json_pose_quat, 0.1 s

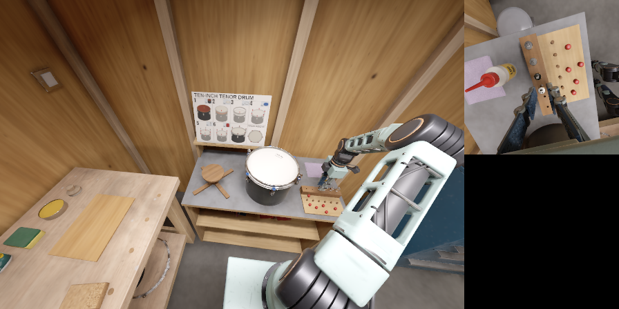R 523 -292 90, -1 0 -100, -100 1 1, 25. Base. Camera 0 144 808, 70 7 -71, 11 -99 0
{"arm": {"position": [0.523, -0.292, 0.090], "rotation": [0.003, 0.704, -0.710, -0.003], "gripper": 0.025}, "base": [0.000, 0.000, 0.000]}

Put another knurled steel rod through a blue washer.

{"arm": {"position": [0.523, -0.292, 0.083], "rotation": [0.002, 0.704, -0.710, -0.001]}}
